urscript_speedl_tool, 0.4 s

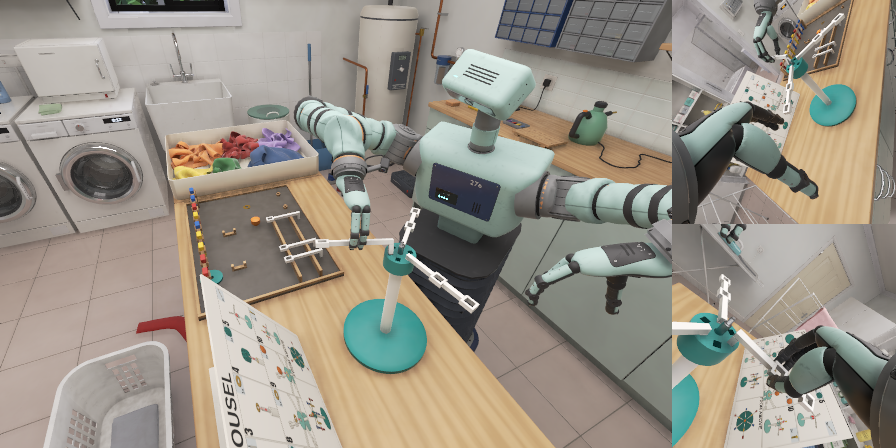R 45 366 435, -2 94 -33, 8 -33 -94, 13, tips 13 26 104, 18 51 105, 3 52 105. L 331 339 284, 0 100 -1, 97 0 -22, 81, tips 13 10 103, 18 -89 104, 3 -90 105. Base. Camera 647, 1 60 80, 100 -2 0

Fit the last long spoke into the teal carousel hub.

speedl(in_tool([0.001, -0.002, 0.007, 0.55, -0.05, 0.14]), a=5) # right
rq_move(253) # right
set_thumb([0.000, 0.000, 0.000]) # right
set_index([0.000, 0.000, 0.000]) # right
set_middle([0.000, 0.000, 0.000]) # right
speedl(in_tool([0.000, 0.000, 0.000, 0.00, 0.00, 0.00]), a=5) # left
rq_move(0) # left
set_thumb([0.000, 0.000, 0.000]) # left
set_index([0.000, 0.000, 0.000]) # left
set_middle([0.000, 0.000, 0.000]) # left
set_base([0.000, 0.000, 0.000])
